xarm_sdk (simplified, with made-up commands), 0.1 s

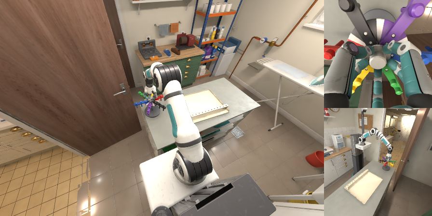R 704 -25 205, 0 0 -100, 76 65 0, 36, tips 0 -24 147, 26 -9 147, 16 22 147, -16 21 147, -27 -9 147. Base. Camera 14 157 933, 58 -25 -78, -39 -92 0
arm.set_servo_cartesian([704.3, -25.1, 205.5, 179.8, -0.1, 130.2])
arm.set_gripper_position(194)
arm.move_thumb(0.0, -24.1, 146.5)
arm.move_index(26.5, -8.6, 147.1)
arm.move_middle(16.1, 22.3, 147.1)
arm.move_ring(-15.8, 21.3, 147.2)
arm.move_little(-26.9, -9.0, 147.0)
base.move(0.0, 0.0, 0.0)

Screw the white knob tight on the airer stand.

arm.set_servo_cartesian([703.6, -25.6, 204.6, 179.8, 0.0, 103.7])
arm.set_gripper_position(115)
arm.move_thumb(0.0, -11.0, 139.9)
arm.move_index(6.5, -2.3, 137.1)
arm.move_middle(3.0, 4.5, 136.2)
arm.move_ring(-3.0, 4.5, 136.3)
arm.move_little(-7.1, -2.0, 137.0)
base.move(0.0, -0.2, 0.0)
